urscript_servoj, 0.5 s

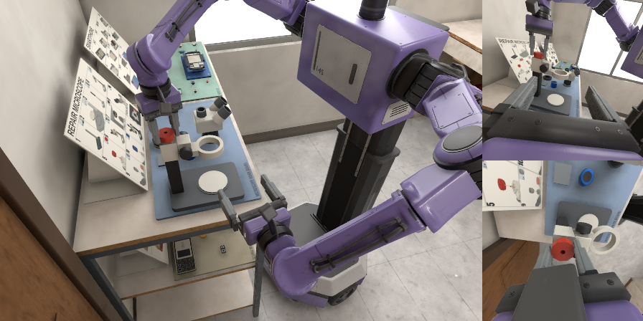R joints 125 3 38 64 -9 -85 143, 603 -78 1084, 0 0 -100, -100 -9 0, 43. L joints 111 47 29 85 63 -92 75, 512 171 1068, -7 -100 0, -100 7 0, 94. Torso joints 813. Base. Camera 739 575 1607, -34 -63 -70, -88 48 0
servoj([2.1763, 0.0545, 0.6553, 1.1115, -0.1561, -1.4792, 2.4904]) # right
rq_move(139) # right
servoj([1.9432, 0.8145, 0.5081, 1.4856, 1.1018, -1.6057, 1.3065]) # left
rq_move(0) # left
set_torso([0.813])
set_base([0.000, 0.000, 0.0000])

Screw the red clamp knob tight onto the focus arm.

servoj([2.2931, -0.1594, 0.2995, 1.1185, 0.2621, -1.3798, 3.0255]) # right
rq_move(163) # right
servoj([1.9472, 0.8145, 0.5070, 1.4888, 1.1005, -1.6023, 1.3066]) # left
set_base([0.000, 0.000, -0.0001])
